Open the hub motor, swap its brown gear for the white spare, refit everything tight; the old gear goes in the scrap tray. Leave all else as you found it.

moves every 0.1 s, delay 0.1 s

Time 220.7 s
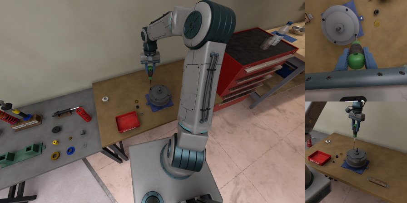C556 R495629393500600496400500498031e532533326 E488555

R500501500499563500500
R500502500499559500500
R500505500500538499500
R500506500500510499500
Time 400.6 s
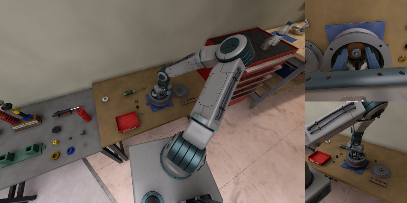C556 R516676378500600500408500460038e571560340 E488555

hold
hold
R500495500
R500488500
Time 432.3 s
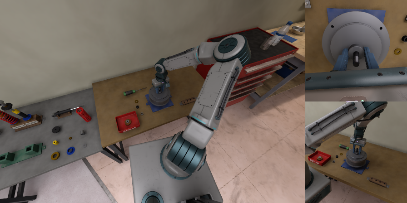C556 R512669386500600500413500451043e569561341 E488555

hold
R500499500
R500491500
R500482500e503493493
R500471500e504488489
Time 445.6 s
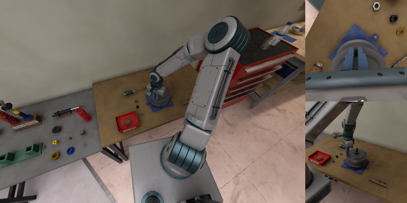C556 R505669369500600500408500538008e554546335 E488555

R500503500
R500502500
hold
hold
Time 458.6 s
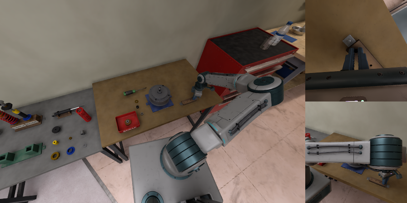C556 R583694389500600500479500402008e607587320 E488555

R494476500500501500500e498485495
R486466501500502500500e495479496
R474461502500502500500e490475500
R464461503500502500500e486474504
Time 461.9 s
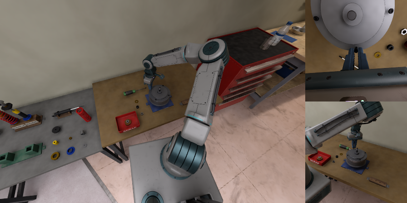C556 R495668394500600500462500408008e560570350 E488555

R500503500
R501503500
hold
hold
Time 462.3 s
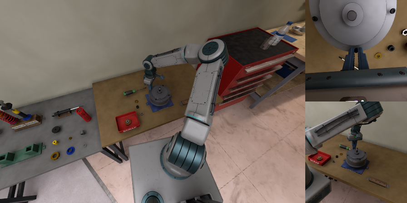C556 R495670394500600500462500408008e559570351 E488555

hold
R499501500
R499502500
R499503500
R500503500
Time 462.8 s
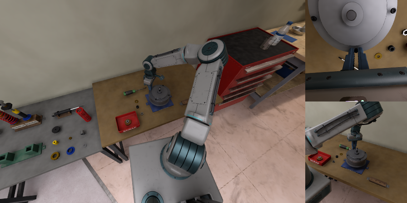C556 R495670394500600500462500408008e559570351 E488555

hold
hold
hold
R500500500500500500540
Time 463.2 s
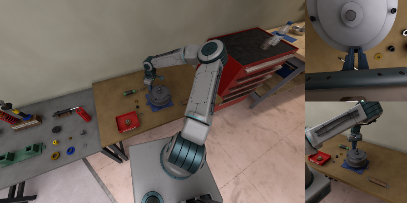C556 R495671394500600500462500408008e559571351 E488555

R500500500500500500540
R500500500500500500540
R500500500500500500519
hold
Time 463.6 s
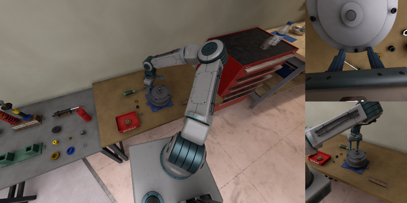C556 R495671394500600500462500408059e559571351 E488555

hold
R500497500
R499490500500499500500
R492487502500495500500
R479488504500490499500
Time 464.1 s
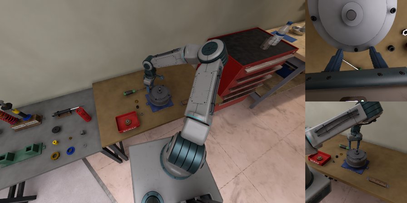C556 R495669394500600500462500407060e559570351 E488555

R465494506499486496500
R454500507498482492500e453515520
R450506509498480489500e442521521
R449510510499479488500e435523517
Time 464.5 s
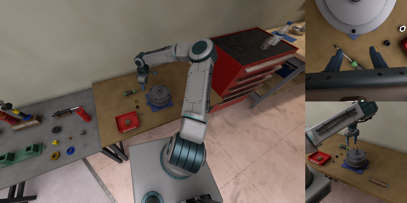C556 R482666396506600499480500402060e547572356 E488555

R451513510500479487500e431525512
R452517510501479486500e431527506
R456521510502480488500e436528502
R461524508502481491500e446529499
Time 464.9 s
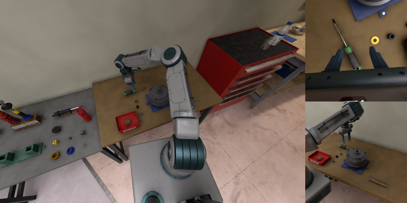C556 R461671401524597502510500401060e520583361 E488555

R471525507502484494500
R481526505502487497500
R490522503501491499500
R497516502
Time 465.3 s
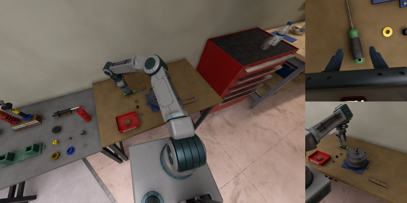C556 R448682403532594511533499406060e502594360 E488555

R500510501
R501504500501500500500
hold
hold
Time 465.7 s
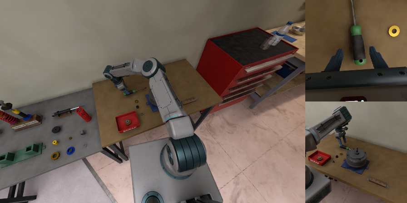C556 R447686404532594512537500407060e500596360 E488555

hold
R500507498500497500500
R500514495500494500500
R500519495
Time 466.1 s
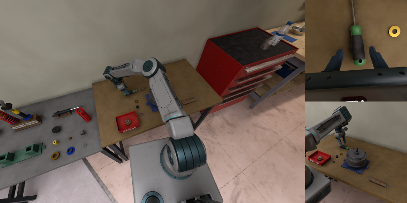C556 R447688403532594514539500408060e500596360 E488555

R501519498500498500500
R501515499e502513502
R500510500e502509501
hold
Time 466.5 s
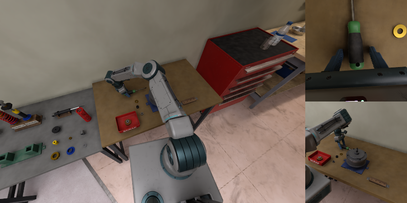C556 R447695402531594515542500409060e500600360 E488555

R500502500
hold
hold
R500502500499499500496
hold
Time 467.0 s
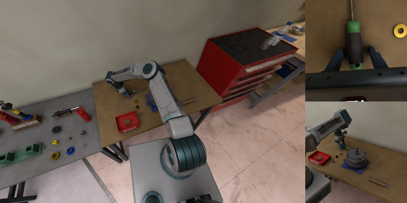C556 R447695402531594515542500409059e500601361 E488555

R500502500499500500496
hold
R500502499500500500496
hold
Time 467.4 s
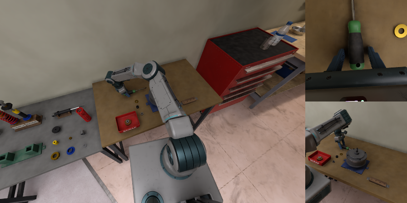C556 R447695403531594515542500409049e500601361 E488555

R501502499499500500496
hold
R501502499499500500496
hold
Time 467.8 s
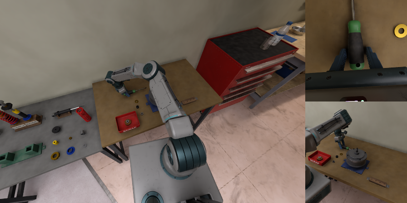C556 R447695403531594515543500409041e500601361 E488555

R501502499500500500496
hold
R500502499500500499496
hold
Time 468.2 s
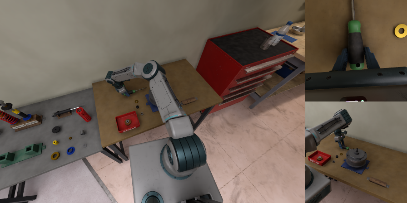C556 R447695402531594515543501409034e501601361 E488555

R500502500499500500496
hold
R500500500499500501496
R500495500499500502500
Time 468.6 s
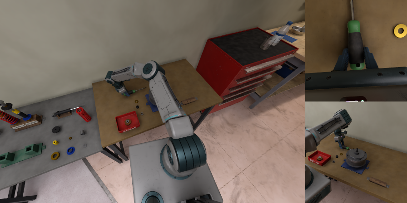C556 R447695402531594515542500409033e500601361 E488555

R501485501497500506500
R502472502495500511500
R504461505493502516500
R506455511491506520500e549483505
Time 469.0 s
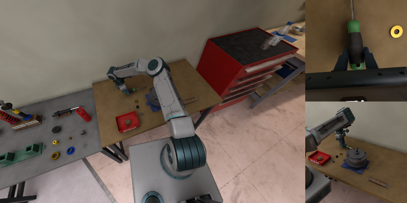C556 R448688403520597510542500409033e506597362 E488555

R509454518491509523500e553491505
R514457524491512525500
R518460527492514525500
R523465530494516525500
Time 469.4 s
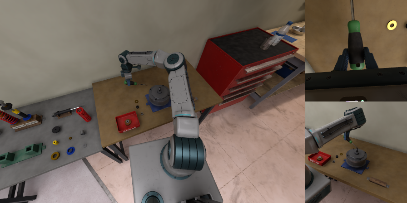C556 R452670410488599496530500404033e527592364 E488555

R527469530496517525500
R531472529497519525500
R535475526498519525500e560516488
R538480522500518525500e563522483
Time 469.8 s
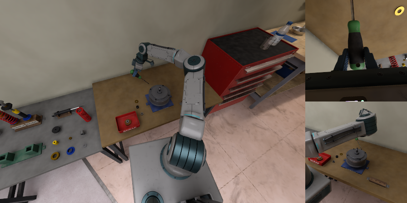C556 R463657422453588498505500400033e549594362 E488555

R541484518502518525500e564526478
R543488512503517525500e563531472
R543493506505514525500e560541468
R542498501506512525500e555553462
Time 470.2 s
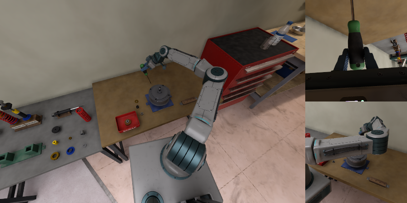C556 R481650429426566515480500402033e576603353 E488555

R538502497506509524500e543560462
R534508494506505522500
R526511494506503518500
R517512494504501513500e508540478
